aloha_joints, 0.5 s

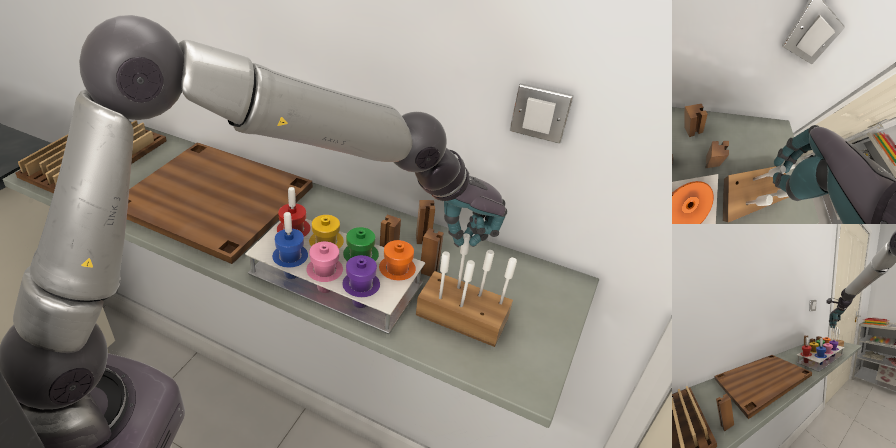R joints 36 30 -20 87 15 28 -6, 445 -457 160, 0 0 -100, 58 -82 0, 6, tips 15 37 125, 24 58 126, 7 58 126, -10 40 63, -22 39 57. Torso joints 696. Base. Camera -289 -422 762, 76 18 -63, 23 -97 -1
[0.635, 0.515, -0.342, 1.523, 0.254, 0.491, -0.112, 0.06, 0.015, 0.037, 0.125, 0.024, 0.058, 0.126, 0.007, 0.058, 0.126, -0.010, 0.040, 0.063, -0.022, 0.039, 0.057, 0.696, 0.000, 0.000, 0.000]

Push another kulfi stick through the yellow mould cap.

[0.494, 0.342, -0.390, 1.506, 0.144, 0.672, -0.019, 0.00, 0.015, 0.041, 0.123, 0.024, 0.057, 0.125, 0.006, 0.057, 0.125, -0.010, 0.041, 0.062, -0.021, 0.039, 0.057, 0.696, 0.000, 0.000, 0.000]
